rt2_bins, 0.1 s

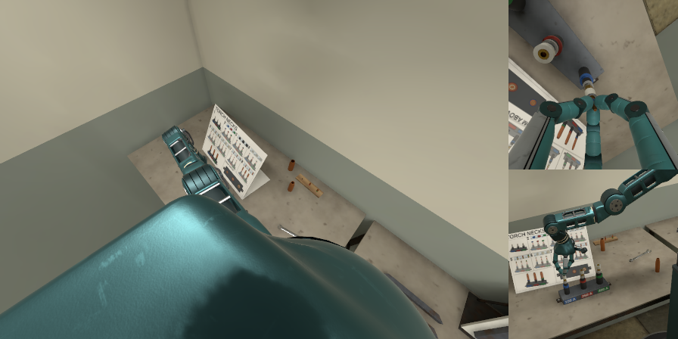R 142 539 157, -10 20 -98, -43 87 22, 2, tips 0 -9 152, 9 5 152, -7 4 152. Base. Camera 75 53 867, 34 40 -85, 76 -65 0

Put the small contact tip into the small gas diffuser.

0 128 128 128 128 128 85 255 128 128 128 128 128 128 128 128 128 128 128 128
